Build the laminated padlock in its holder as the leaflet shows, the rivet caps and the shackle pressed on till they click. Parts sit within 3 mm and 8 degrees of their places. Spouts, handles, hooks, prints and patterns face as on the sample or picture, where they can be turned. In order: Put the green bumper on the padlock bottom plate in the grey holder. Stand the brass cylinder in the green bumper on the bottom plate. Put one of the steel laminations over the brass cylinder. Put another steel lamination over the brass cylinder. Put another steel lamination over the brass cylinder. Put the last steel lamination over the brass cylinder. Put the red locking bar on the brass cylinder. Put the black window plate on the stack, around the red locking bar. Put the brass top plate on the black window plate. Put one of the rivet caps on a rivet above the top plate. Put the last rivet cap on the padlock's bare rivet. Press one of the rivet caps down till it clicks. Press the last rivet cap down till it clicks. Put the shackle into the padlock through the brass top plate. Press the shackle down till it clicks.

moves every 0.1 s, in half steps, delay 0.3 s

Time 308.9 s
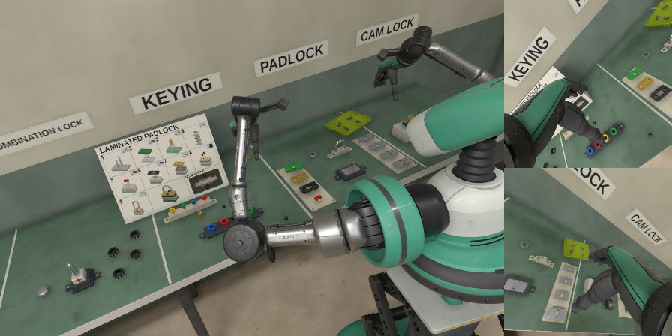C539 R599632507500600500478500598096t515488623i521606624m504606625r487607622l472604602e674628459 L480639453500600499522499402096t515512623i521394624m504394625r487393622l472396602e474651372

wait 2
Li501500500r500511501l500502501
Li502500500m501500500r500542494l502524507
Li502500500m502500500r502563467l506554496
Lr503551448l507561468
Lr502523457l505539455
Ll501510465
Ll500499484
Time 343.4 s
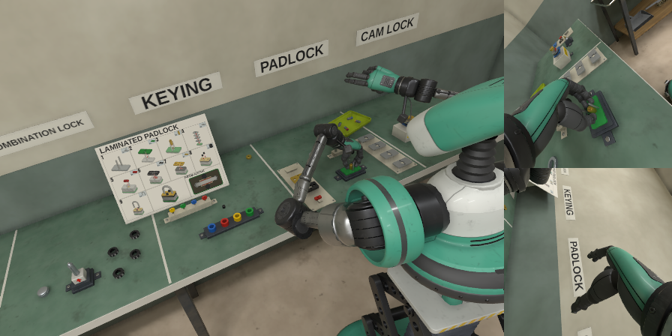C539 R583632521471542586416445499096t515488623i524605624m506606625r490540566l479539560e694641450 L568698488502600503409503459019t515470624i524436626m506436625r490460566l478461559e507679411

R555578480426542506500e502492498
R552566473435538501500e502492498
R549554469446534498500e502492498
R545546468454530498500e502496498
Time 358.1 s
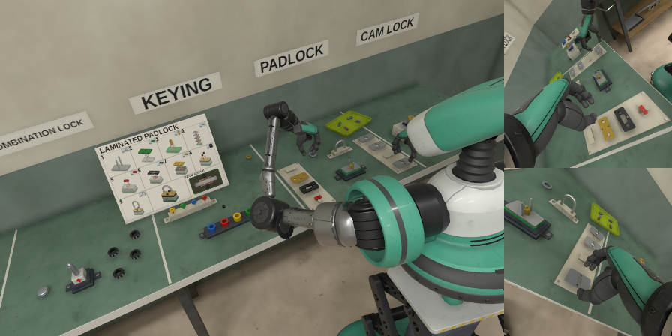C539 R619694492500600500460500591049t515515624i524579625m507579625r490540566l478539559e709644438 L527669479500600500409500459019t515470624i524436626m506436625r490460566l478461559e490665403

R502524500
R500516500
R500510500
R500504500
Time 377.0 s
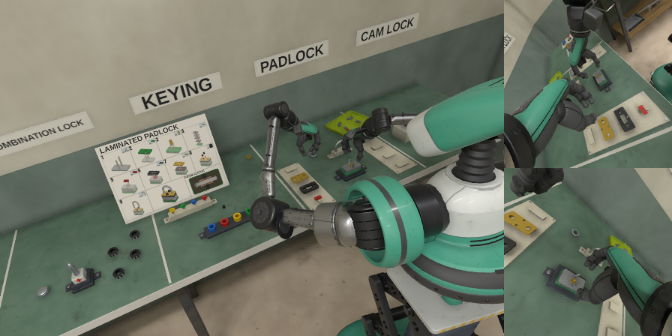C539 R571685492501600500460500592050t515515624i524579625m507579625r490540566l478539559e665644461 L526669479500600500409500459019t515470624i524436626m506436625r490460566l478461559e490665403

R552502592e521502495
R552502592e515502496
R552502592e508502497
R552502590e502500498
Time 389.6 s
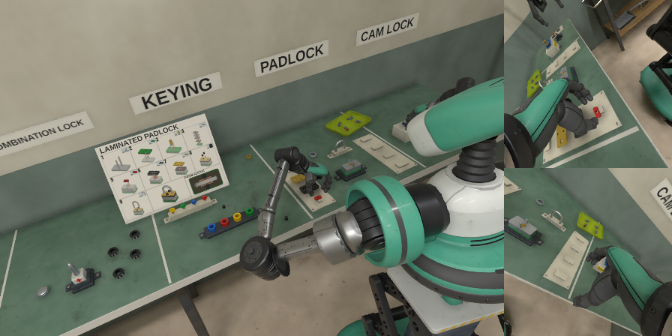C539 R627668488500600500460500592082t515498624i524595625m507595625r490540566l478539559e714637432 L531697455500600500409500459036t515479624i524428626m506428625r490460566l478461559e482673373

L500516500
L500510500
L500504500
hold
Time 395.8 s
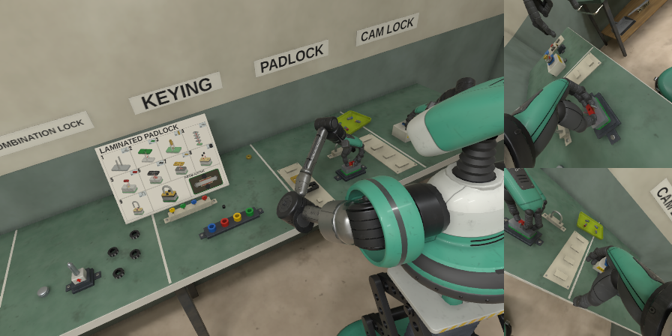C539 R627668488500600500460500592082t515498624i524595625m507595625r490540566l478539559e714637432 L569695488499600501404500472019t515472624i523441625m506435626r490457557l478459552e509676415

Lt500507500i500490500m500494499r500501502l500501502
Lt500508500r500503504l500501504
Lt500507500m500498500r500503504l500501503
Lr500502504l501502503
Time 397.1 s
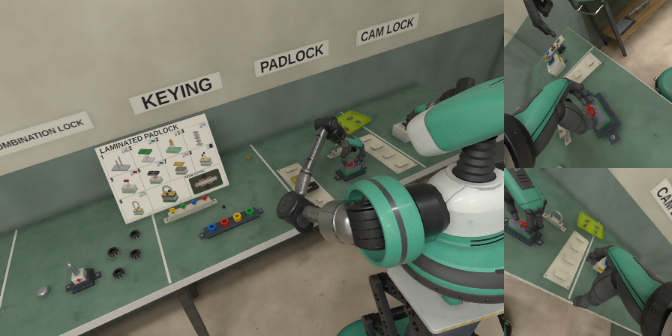C539 R627668488500600500460500592082t515498624i524595625m507595625r490540566l478539559e714637432 L569695488499600501404500472032t515477624i523430625m506430625r490460565l479461559e509676415

L477448491t500507500i500495500m500494500r500500501l500500501
L449460477500498500500t500510500i500490500m500489500
L424476465500496500500t500515500i500485500m500485500
L411492459500494500500t500517500i500483500m500483500
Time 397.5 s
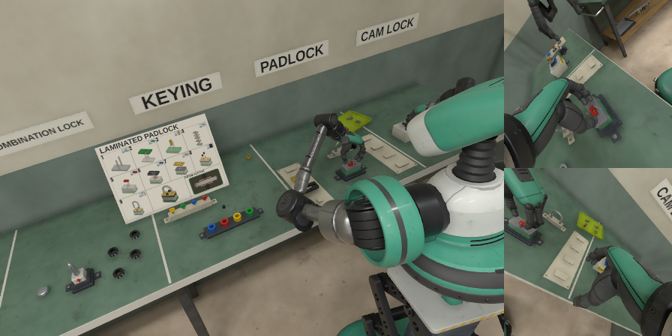C539 R627668488500600500460500592082t515498624i524595625m507595625r490540566l478539559e714637432 L568690488500600501404500472033t515477625i523429626m507429625r490460565l479460559e508674416

L407500459498494500500t500514500i500487500m500487500
L407502461498494500500
L409502461498496500500
L413504461498496500500
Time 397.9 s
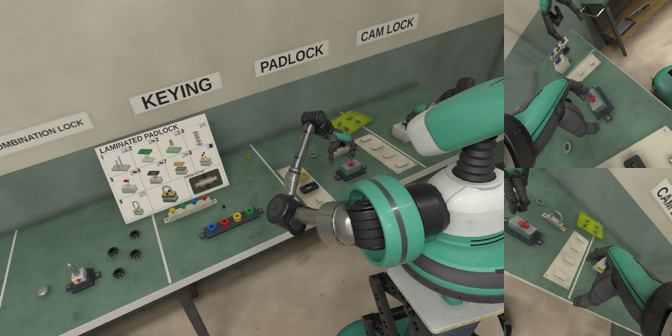C539 R627668488500600500460500592082t515498624i524595625m507595625r490540566l478539559e714637432 L554684482500600502405500469064t515492625i524413626m507413625r490460566l478461559e500673409

L424514467498494500500
L441528474498494500500
L460536482498494502500
L479538491498494502500
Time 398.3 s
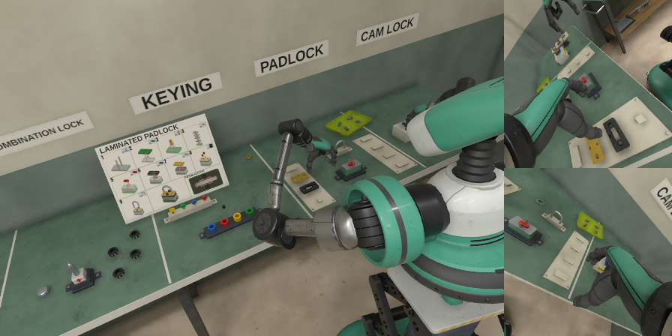C539 R627668488500600500460500592082t515498624i524595625m507595625r490540566l478539559e714637432 L537684475500600501406500466079t515501625i524406626m507406625r490460566l478461559e490672397

L492532497500494500500
L496524499500496500500
L498512500
L500504500500498500500
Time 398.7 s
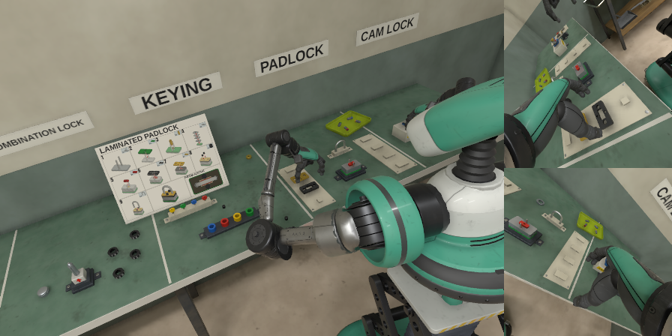C539 R627668488500600500460500592082t515498624i524595625m507595625r490540566l478539559e714637432 L526690470500600500408500462079t515501625i524406626m507406625r490460566l478461559e486673388

hold
hold
L500506500t500499500i500501500m500501500
L500516500t501497500m500502500
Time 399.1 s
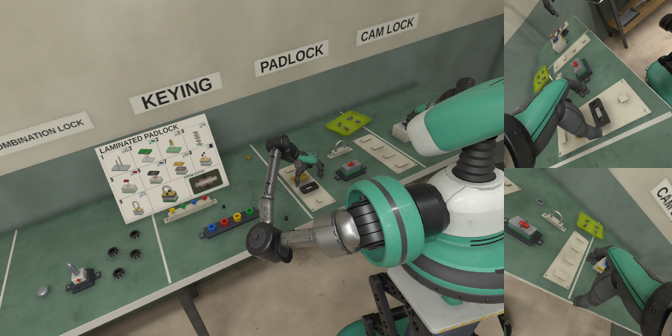C539 R627668488500600500460500592082t515498624i524595625m507595625r490540566l478539559e714637432 L525695469500600500408500460079t515501625i524406626m507406625r490460566l478461559e486674386

L502524500t500499500m500501500
L502530500t500496500i500501500m500503500
L500530498t500501500i500500499m499500500
L500524498m500499500
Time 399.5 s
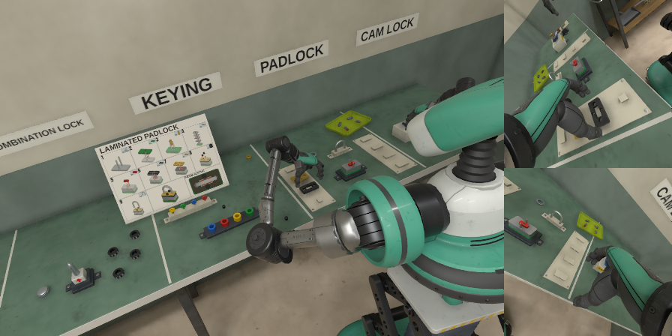C539 R627668488500600500460500592082t515498624i524595625m507595625r490540566l478539559e714637432 L525696469500600500409500459077t515499625i524407626m507407625r490460566l478461559e486674386

L500516500i500499500
L500510500
hold
L500500500
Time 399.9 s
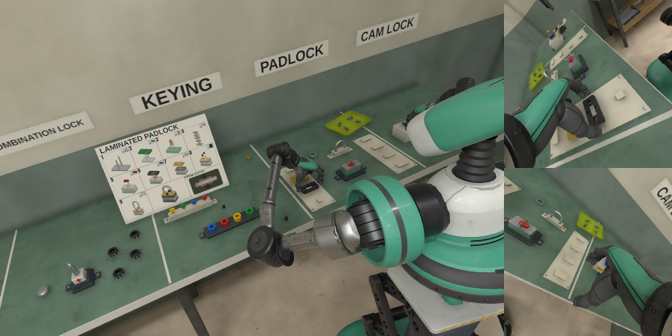C539 R627668488500600500460500592082t515498624i524595625m507595625r490540566l478539559e714637432 L525701469500600500409500459075t515498625i523408625m506408625r490460566l478461559e487676384

Lt500499500i500502500m500503500
Lt500493500i500508500m500508500
Lt500490500i500511500m500511500
Lt500490500i500504500m500505500
Lt500501500i500499500m499500500
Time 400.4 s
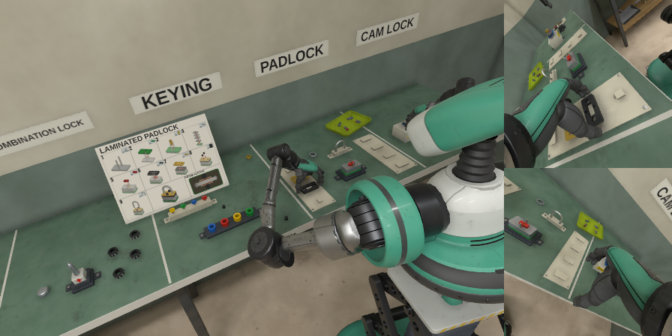C539 R627668488500600500460500592082t515498624i524595625m507595625r490540566l478539559e714637432 L525703469500600500409500459077t515499625i524407626m507407625r490460566l478461559e487676384

Lt500494500i500502500m500503499r500500499l501500499
Lt501488500i500507500m500507499r500500497l501500497
Lt501483499i499509500m500509499
Lr500500497
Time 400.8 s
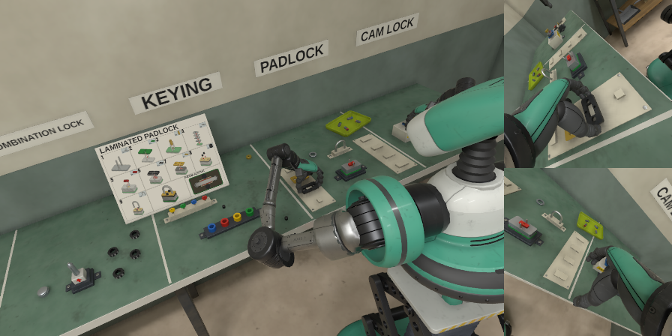C539 R627668488500600500460500592082t515498624i524595625m507595625r490540566l478539559e714637432 L525703469500600500409500459065t515494625i524414626m507414626r490460566l478461559e487676384

Lt501482499i499509500m500510499r500500497l500500498
Ll500500498
Lt500483499r500500497l500499498
Li500509499r500500497l500499498
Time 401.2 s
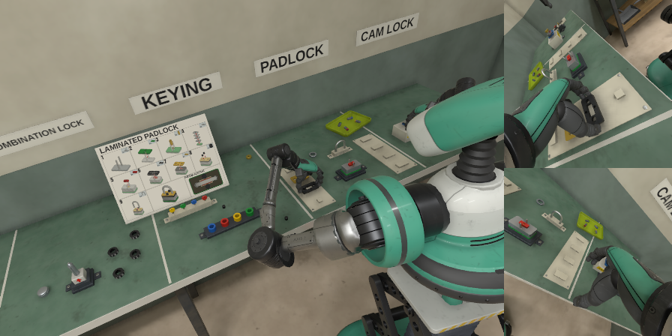C539 R627668488500600500460500592082t515498624i524595625m507595625r490540566l478539559e714637432 L525703469500600500409500459063t515493625i523415626m506415625r490460563l479460557e487676384

L500498500
L500490500r500499498l500499498
L500480500
L500460500
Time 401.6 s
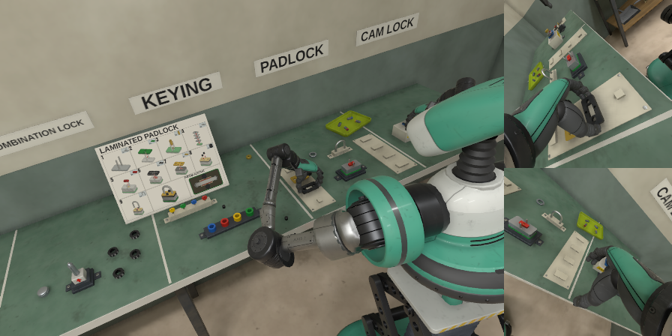C539 R627668488500600500460500592082t515498624i524595625m507595625r490540566l478539559e714637432 L525703469500600500409500459063t515493625i524415626m507415625r491460559l479459554e487676384

L504444501i499508500r499499499l500499499
L517432506
L536432515
L559448526r500499499l500500499
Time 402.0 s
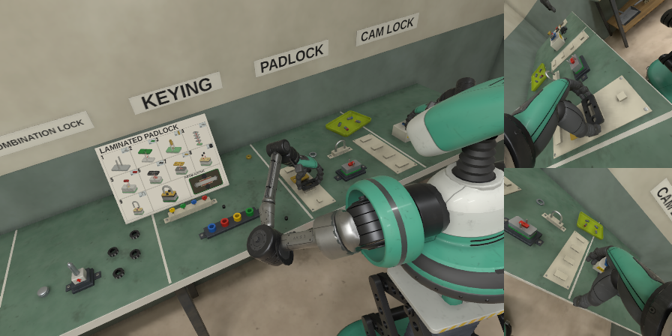C539 R627668488500600500460500592082t515498624i524595625m507595625r490540566l478539559e714637432 L525698470500600500409500459063t515493625i524415625m507415625r491459557l478459552e487675385

L580468535
L591484539
L593492541
L589498541
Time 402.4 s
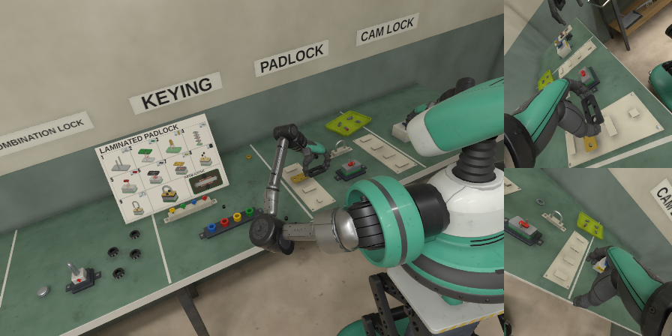C539 R627668488500600500460500592082t515498624i524595625m507595625r490540566l478539559e714637432 L534686474500600500409500459063t515493625i524415625m507415625r490458556l478458551e489673393

L584498538
L574498533
L565498527
L552500521
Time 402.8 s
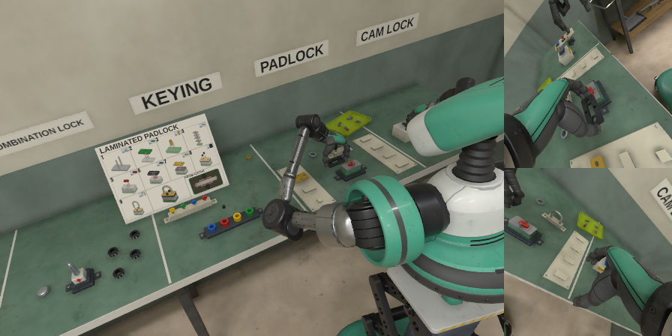C539 R627668488500600500460500592082t515498624i524595625m507595625r490540566l478539559e714637432 L554685482500600500409500459063t515493625i524415625m507415625r490458556l478458551e498674407

L540500518
L523504511
L512506504
L502504500
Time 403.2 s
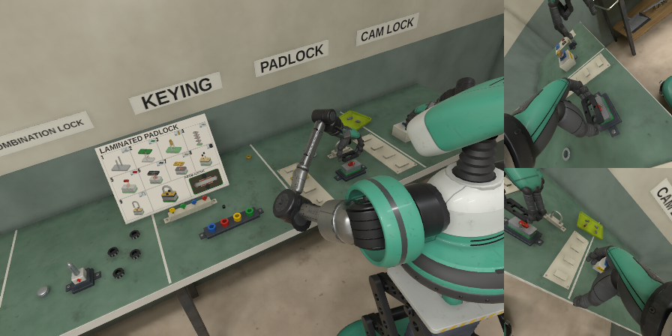C539 R627668488500600500460500592082t515498624i524595625m507595625r490540566l478539559e714637432 L565685487500600500409500459063t515493625i524415625m507415625r490458556l478458551e506673415

hold
hold
hold
hold
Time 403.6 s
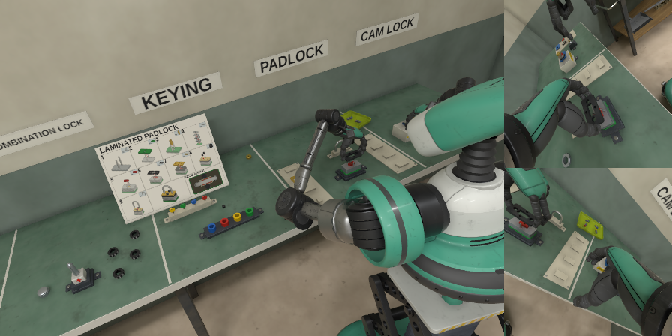C539 R627668488500600500460500592082t515498624i524595625m507595625r490540566l478539559e714637432 L569686489500600500409500459063t515493625i524415625m507415625r490458556l478458551e508673417

L500506498
L500512498
L502514498502500502500
L502512500
L500510500
L500510500
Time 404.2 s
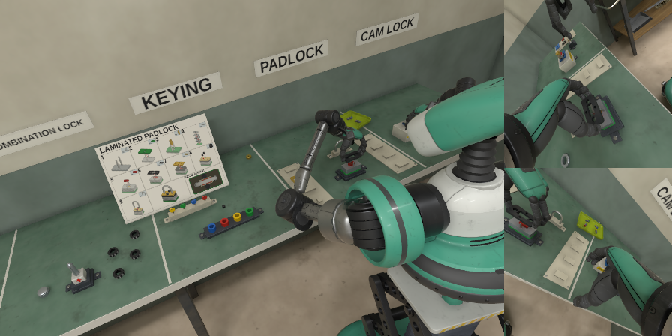C539 R627668488500600500460500592082t515498624i524595625m507595625r490540566l478539559e714637432 L569687489500600500409500459063t515493625i524415625m507415625r490458556l478458551e508674416

L500510498
L500510498
L500508500
L500506500
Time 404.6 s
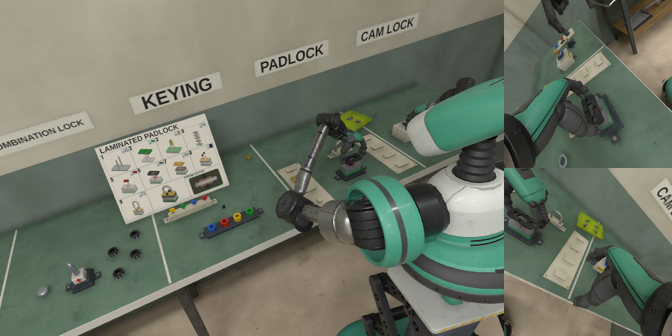C539 R627668488500600500460500592082t515498624i524595625m507595625r490540566l478539559e714637432 L569690489499600501409499459063t515493625i524415625m507415625r490458556l478458551e508675415

hold
hold
hold
hold
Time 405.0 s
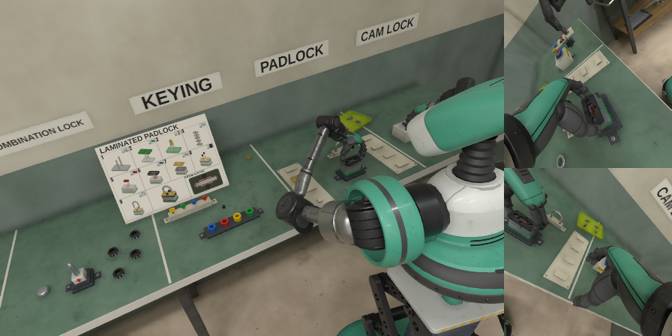C539 R627668488500600500460500592082t515498624i524595625m507595625r490540566l478539559e714637432 L569692489499600501409499459063t515493625i524415625m507415625r490458556l478458551e508676415

L500508500
L500516500
L500516500
L500512500t501487499i500506500m499507499r500499500
Lt500496500i500502500m500502500r500499500
Lt500501500i500499500m500499500r500501500
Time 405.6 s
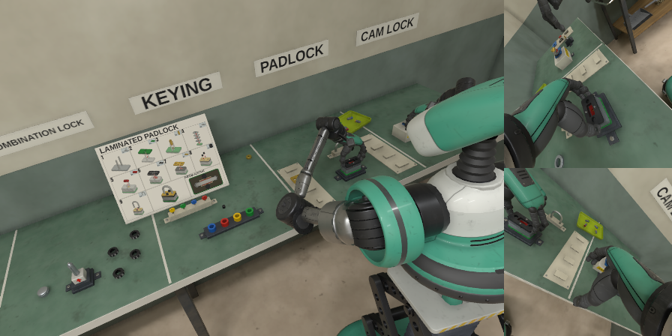C539 R627668488500600500460500592082t515498624i524595625m507595625r490540566l478539559e714637432 L569694489499600501409499459063t515493625i524415625m507415625r490458556l478458551e508677414

Lt500501500r500501500
Lt500501500i500498500m500498500
Lt500502500i500497500m500498500
Lt500504500i500496500m500496500
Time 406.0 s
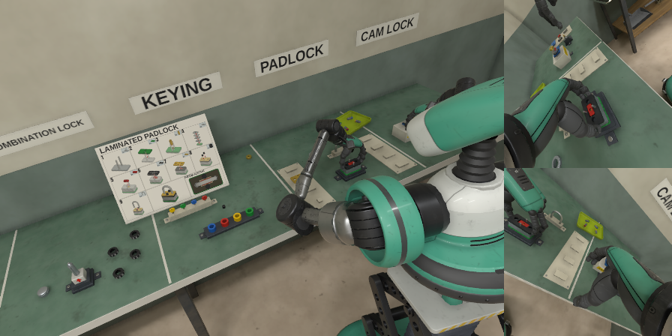C539 R627668488500600500460500592082t515498624i524595625m507595625r490540566l478539559e714637432 L569696489499600501409499459065t515494625i524414625m507414626r490457556l478458551e508677414

Lt500503500
Lt500501500i500497500m500496500r500501504l501502504
Lm500498500l500501503
Li500499500r500501507l501502506
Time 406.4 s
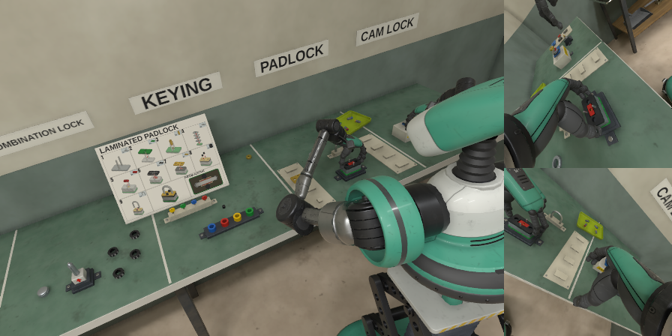C539 R627668488500600500460500592082t515498624i524595625m507595625r490540566l478539559e714637432 L569695489499600501409499459072t515498625i524410626m507411626r490458556l478458551e508677414

Ll500501503
Lr500500504l500500503
Ll500500502
Lr500500502
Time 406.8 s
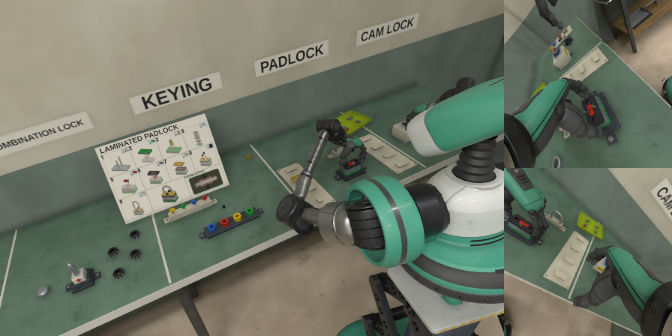C539 R627668488500600500460500592082t515498624i524595625m507595625r490540566l478539559e714637432 L569695489499600501409499459075t515498625i524408626m507408626r490459561l478460554e508677414

Lt500503500i500497500m500497500
L500490500l501500501
L500478500i500498500
L496458499r500500501
L484446498l500501501
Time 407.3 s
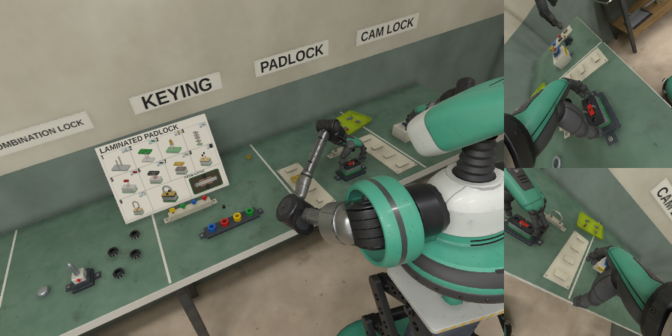C539 R627668488500600500460500592082t515498624i524595625m507595625r490540566l478539559e714637432 L569695489499600501409499459078t515500625i524407626m507407626r490459565l478460558e508677414

L454452496
L422468493
L402486492
L396498493
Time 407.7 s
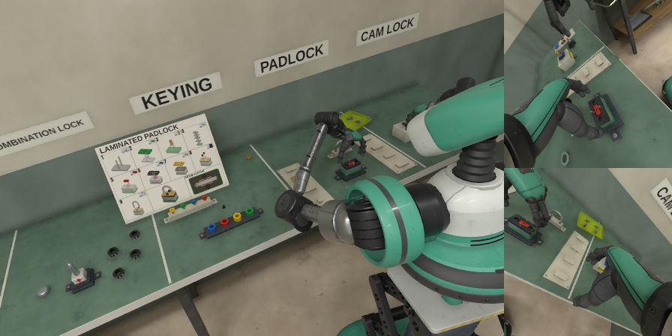C539 R627668488500600500460500592082t515498624i524595625m507595625r490540566l478539559e714637432 L567686489499600501409500459081t515501625i524406626m507405626r490460566l479461559e508674416

L394502493498502500500e458486466
L394502493
L396502493
L402508492
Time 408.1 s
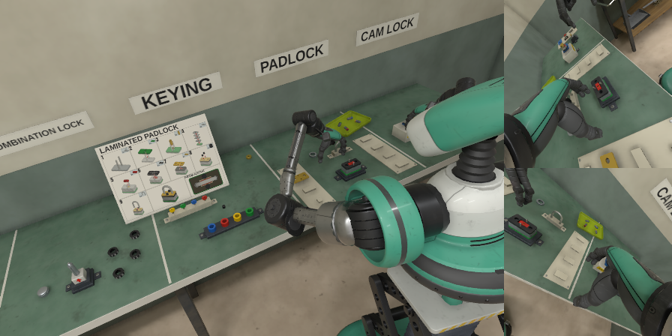C539 R627668488500600500460500592082t515498624i524595625m507595625r490540566l478539559e714637432 L546684487499600501409500459081t515501625i524406626m507405626r490460566l479461560e500672410

L420520495
L440534496
L462540499498500500500
L482540499
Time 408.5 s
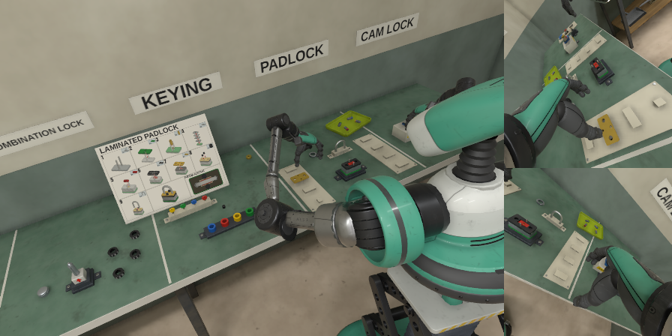C539 R627668488500600500460500592082t515498624i524595625m507595625r490540566l478539559e714637432 L525685486500600501408500460081t515501625i524406626m507405626r490460566l479461560e493669404

L496530499
L500518500
L500508500
hold
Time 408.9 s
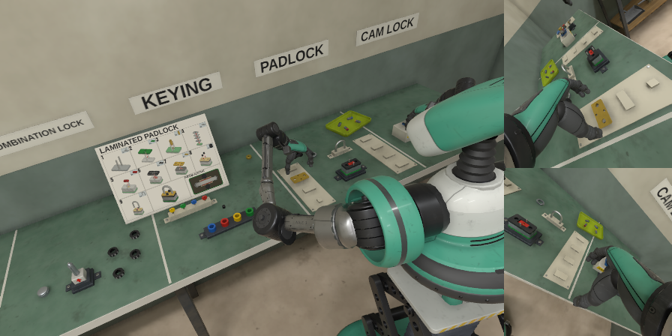C539 R627668488500600500460500592082t515498624i524595625m507595625r490540566l478539559e714637432 L518693486500600500408500460081t515501625i524406626m507405626r490460566l479461560e491670401

hold
L500506498t500498500i500502500m500502500
L500514498t500496500r500500499
L500524498t500499500i500501500
L500530498500498500500t500496500i500502500m500502499
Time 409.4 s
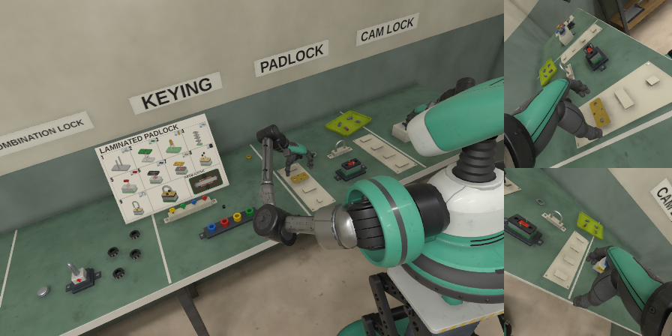C539 R627668488500600500460500592082t515498624i524595625m507595625r490540566l478539559e714637432 L518695486500600500408500460081t515501625i524406626m507405626r490460566l479461560e491671401

L502530498t500501500i500500499m499500500
L500524498i500499500r500500501
L500516500i500499500m500499500
L500510500
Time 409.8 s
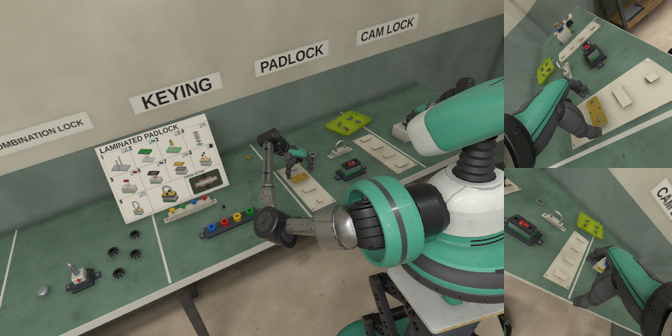C539 R627668488500600500460500592082t515498624i524595625m507595625r490540566l478539559e714637432 L518699485500600500408500460076t515499625i524407626m507407626r490460566l479461560e492673399

hold
hold
Lt500498500i500503500m500503500
Lt500493500i500509500m500509500
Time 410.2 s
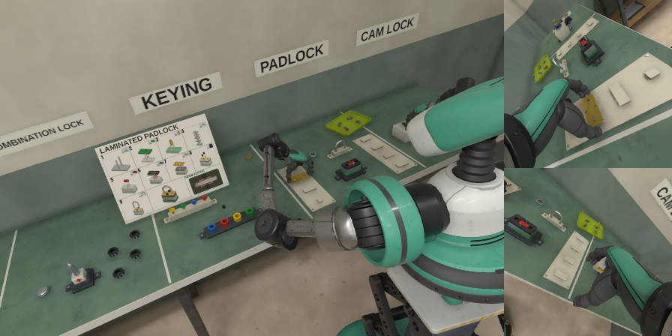C539 R627668488500600500460500592082t515498624i524595625m507595625r490540566l478539559e714637432 L518704485500600500409500459077t515499625i524407625m506407625r490460566l479461560e492674398

Lt500492500i500505500m500507500
Lt500495500m500502500r500500499l500499499
Lt501491500i499503500m500503500r500500497l500499498
Lt501485499i499508500m500507499l501500497
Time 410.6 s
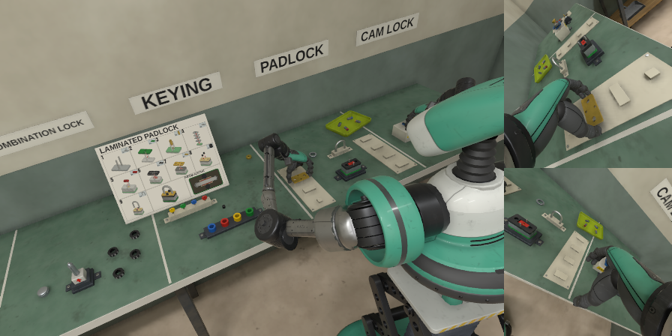C539 R627668488500600500460500592082t515498624i524595625m507595625r490540566l478539559e714637432 L518704485500600500409500459067t515495625i524413625m506413625r490460566l479461560e492674398

Lr500500497l501500497
Lt500483499i500511500m500510499r500500497
Lm500511499l501500498
Lt500483499r500500497l500500498
